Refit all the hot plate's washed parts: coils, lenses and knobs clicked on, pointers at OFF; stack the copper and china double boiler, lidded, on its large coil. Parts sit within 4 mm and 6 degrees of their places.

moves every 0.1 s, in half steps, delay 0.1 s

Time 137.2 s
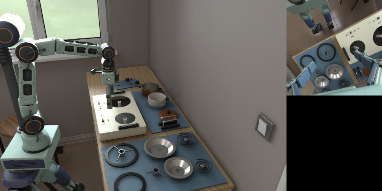C530 R456673546500600500496500600138e375591516

hold
B502498503
B505492512
B511483523
B516476532
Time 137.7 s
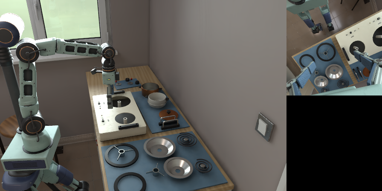C530 R457673546500600500494500600138e376591516

B519472538
B520471541
B520471541
B517474536
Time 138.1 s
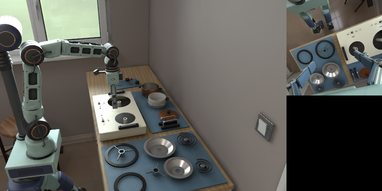C530 R461673546500600500482500598138e383591507

B513480528
B509488518
hold
hold
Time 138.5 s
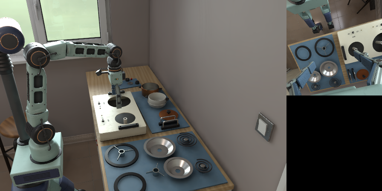C530 R464673546500600500475500597138e390591501

hold
hold
hold
hold
R506490500500498500460
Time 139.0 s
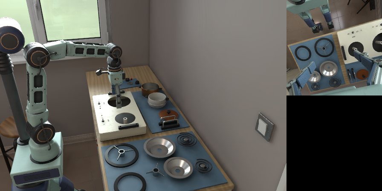C530 R464673546500600500475500597138e390591501

R516488501500498500460
R535516503500496500460
R555550505500494500460
R567570504500494500460
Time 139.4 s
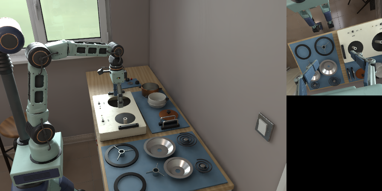C530 R468673547500600500473500596112e393592503

R570574504500494500460
R570572504500492500460
R571574506501492499461
R570574507500494497500
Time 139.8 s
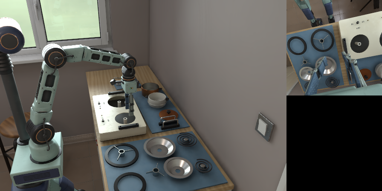C530 R483689548499600500468500595054e407597512

R570572504500494497500
R568572506501494499500
R568572506501494499500
R568574506500492497500
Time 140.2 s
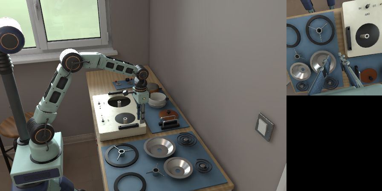C530 R498705549499600500464500593030e422606519

R567576504500492497500
R551578504501494499500
R535578503501494499500
R517562502
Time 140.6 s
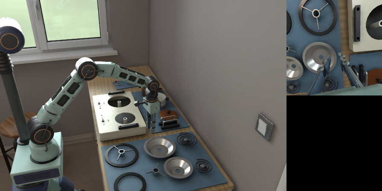C530 R512722550499600500459500591030e436618523

R506542503501498499500
R501520501
hold
hold
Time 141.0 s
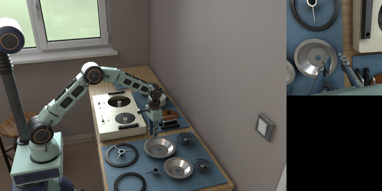C530 R514732550499600500457500590030e441623524

hold
hold
R499510501
R499518504
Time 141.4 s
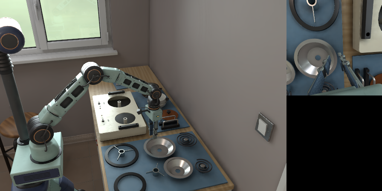C530 R514732550500600500457500590030e441623524

R499522504
R499518501
hold
hold
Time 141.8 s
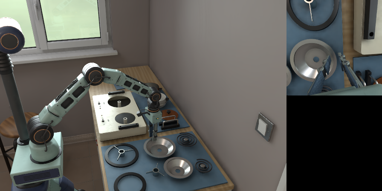C530 R514736551500600500457500590030e442624525

R500500500
R500500500500500500477
hold
hold
hold
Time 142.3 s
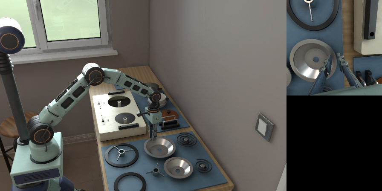C530 R514736551500600500457500590016e442624525

hold
hold
hold
hold
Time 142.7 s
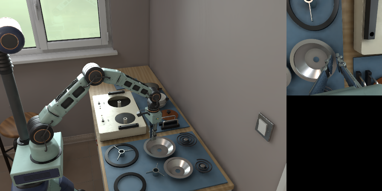C530 R514736551500600500457500590013e442624525

R500480500500496500500
R497454503500492500500
R492426512499484499500
R481412523499474499500
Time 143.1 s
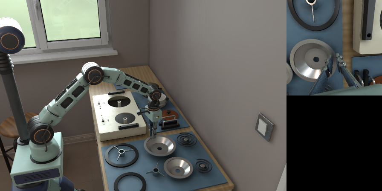C530 R514731551500600501454499589013e440622524

R465416544499468501500
R450434563499468501500
R439462575499470501500
R432482582500472500500
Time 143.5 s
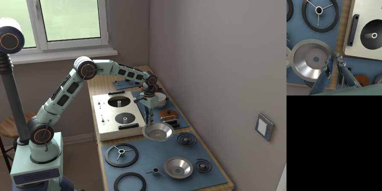C530 R507714560500600500436500577013e433615524

R428494586500474500500
R428498586500474500500
R430500585500476500500
R430500588500476500500e473502535
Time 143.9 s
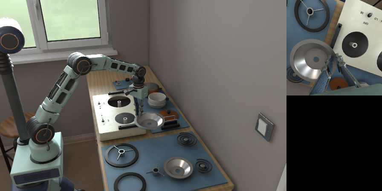C530 R491712578500600500422500562013e426612529

R430500588501476501500e475506536
R428500586501474501500
R431498583500474500500
R430498585500476500500
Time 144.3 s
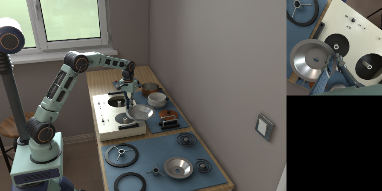C530 R476712597499600500411499546013e420613537

R428500586500476500500
R430500585500476500500
R431500586501474499500
R430500588501474499500
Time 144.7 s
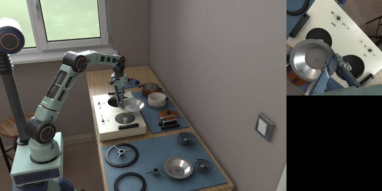C530 R460712616499600499404499529013e416617545

R428500586501476501500
R431502583501476501500
R437512578501474499500
R443524567501476499500
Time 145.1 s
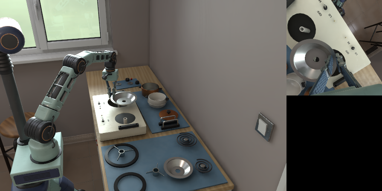C530 R445712635499600499400499510013e412625556

R465534541500482500500
R489538515501490501500
R500524503503496500500
R501508499
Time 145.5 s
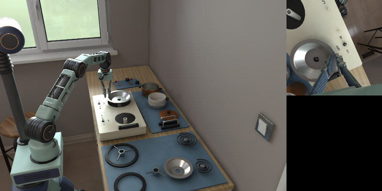C530 R436719645499600499400499496013e410633563

hold
hold
R500504497
R500510497
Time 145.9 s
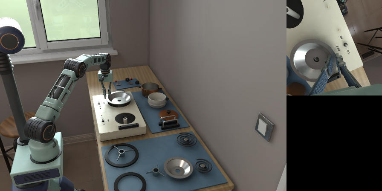C530 R437720645499600500400499495013e410633563

R499518499
R500522500
R500524500
R500524500
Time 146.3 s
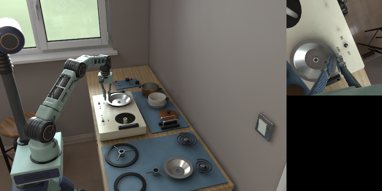C530 R436724644499600500400499495013e411634563

R500516500
hold
hold
R500500500500500500513
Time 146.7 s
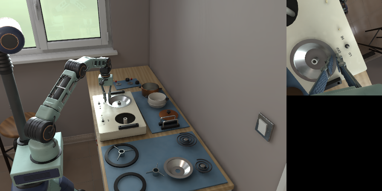C530 R436727644499600500400499495013e411635564

hold
hold
hold
R499490499500500500522
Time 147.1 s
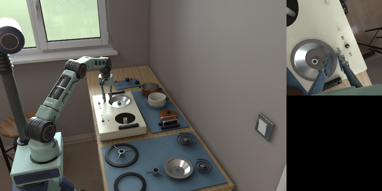C530 R437727644499600500400499495026e411635564

R501470496
R507460474500504500500
R516466439501506499500
R525478411503506500500
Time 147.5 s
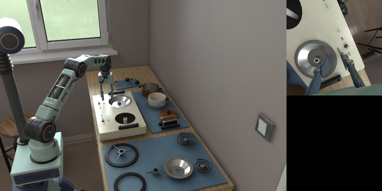C530 R437722642499600500400499497048e411631561

R528488396503508500500
R528498393501508501500
R527500391501506501500
R530500391500506500500
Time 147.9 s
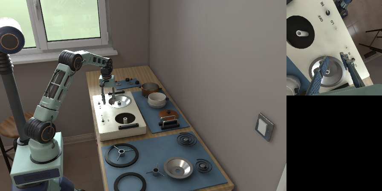C530 R443719621500600503400500502048e411614545

R528500393500508500500
R527500391500508500500
R527498391500506500500
R527498394500506500500
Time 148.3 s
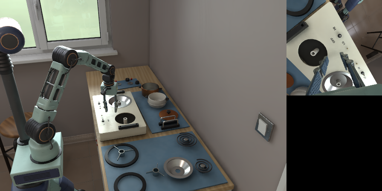C530 R449719597500600505400500507048e410604529

R528500393500508500500
R527500394501508501500
R528500393501506501500
R530500391500506500500
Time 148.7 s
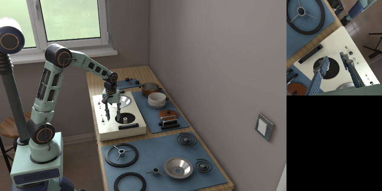C530 R455719573500600506401500513048e407598516

R530500391500506500500
R527500394500508500500
R528500393501508499500
R527500391501508499500
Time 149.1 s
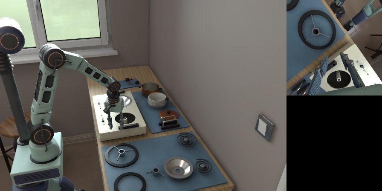C530 R461719550501600508402499518048e403595506

R527504391500506500500
R526522404500508500500
R520550426501508499500e533508500
R512564451501506499500e543512507
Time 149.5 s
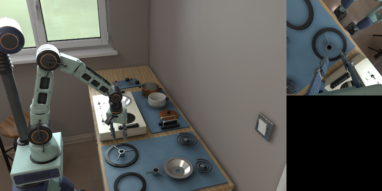C530 R467721527502600510403499523048e403594500

R505556480499504499500
R501536496
R500516500
R500504500500500500500
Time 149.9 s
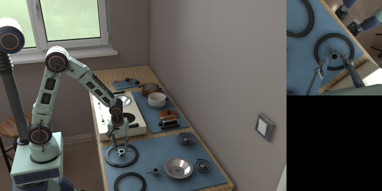C530 R469732521502599510404500527048e411597502

hold
hold
R501512501
R501524501
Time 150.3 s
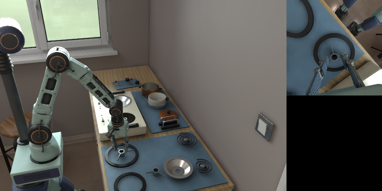C530 R469733521502599510404500527048e412597502

R500528500
R500524500
R499514501
hold
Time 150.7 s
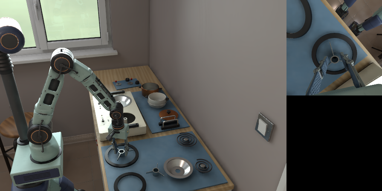C530 R469738521502599510404500526048e416599503

R500500500
R500500500500500500474
hold
hold
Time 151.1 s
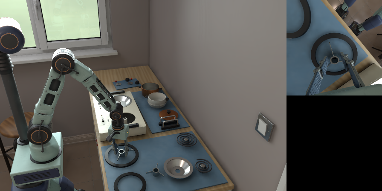C530 R469739521502599510404500526045e416599503

hold
hold
hold
hold
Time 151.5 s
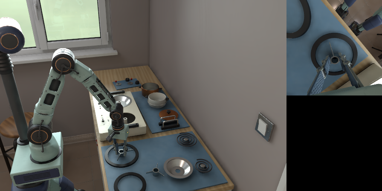C530 R469739521502599510404500526033e416599503

hold
R500480500
R500458503
R499434510
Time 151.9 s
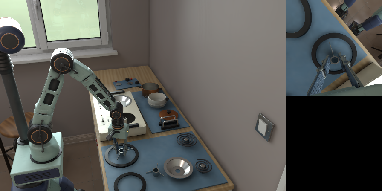C530 R469736521503599510404500527032e415598502

R500420524
R498418547
R493430570
R491456587
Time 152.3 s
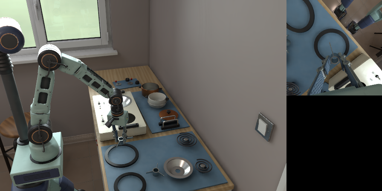C530 R468719528503599510404500527032e404594501

R490476599
R491494604
R490498605
R489500604
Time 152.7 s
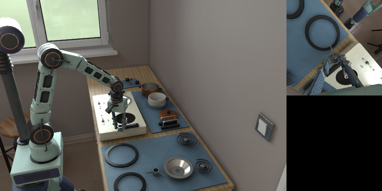C530 R466715550502600509404500527032e403594506

R490500605
R490500605
R490500602
R489500604
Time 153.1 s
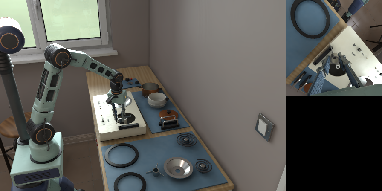C530 R464715573502600509404499527032e407598515

R489500604
R491500604
R491500604
R490500605
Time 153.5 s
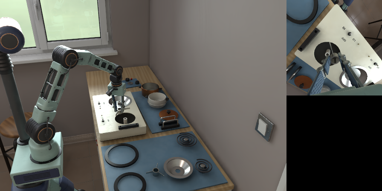C530 R462715595502600509404500527032e412603526

R489500604
R490500605
R490500602
R490500602
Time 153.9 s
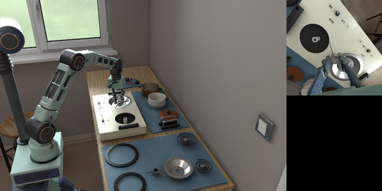C530 R459714618502600509404500526032e415613540

R490504602
R491516592
R493526575
R496534545
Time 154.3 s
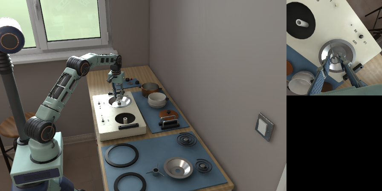C530 R457717639502600509404500526032e417627555

R499536518
R502522504
hold
hold
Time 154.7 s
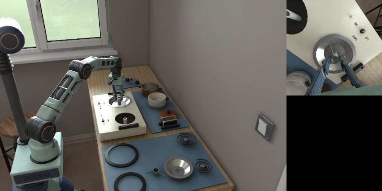C530 R457723643502599510404500527032e418634559

hold
R500506500
R497512500
R497518500
R500520500
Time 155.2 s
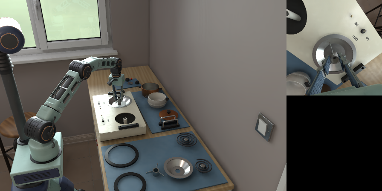C530 R457724643502599510404499526032e418634560

R500522500
R500522500
R500514500
hold
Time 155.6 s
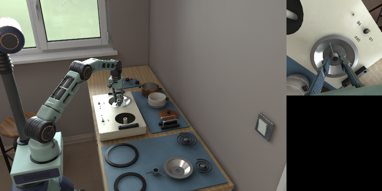C530 R456729643502599510404500526032e418635560

R500500500
hold
R500500500500500500511
hold
hold
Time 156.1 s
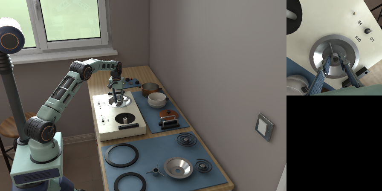C530 R457729643502599510404500526033e418636560

hold
R500498500
R500482500
R504464496500502500540
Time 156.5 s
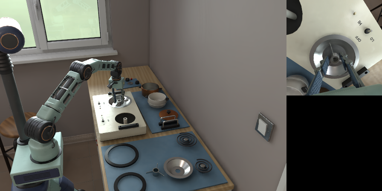C530 R457729643502599510404500526044e418635560

R525460479503510500540e497474483
R549466458504516498540
R567482439504520498540
R578496430504522498540
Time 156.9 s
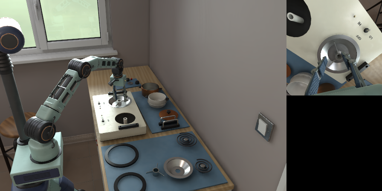C530 R462722639504599512405500533065e418630557

R581502430504520498540
R579502432504520498540
R579502429503520497531
R579500429503520497500
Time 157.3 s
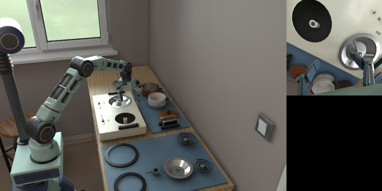C530 R479721624507599514412499547121e424625548

R578502430503520497500
R581502430503520497500
R578500430503520497500
R579500429504520496500
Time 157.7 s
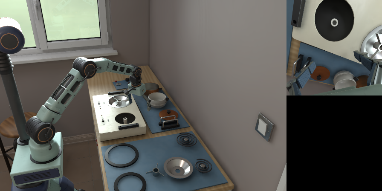C530 R497722608511598515420499560138e429623541

R582502429504522496500
R579502432503520497500
R581502430503520497500
R578502430504520496500
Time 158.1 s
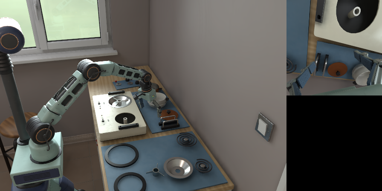C530 R514722593516597516431499572138e436624534

R578502430503520494500
R578500430503520494500
R579502429501520496500
R581502427501520496500
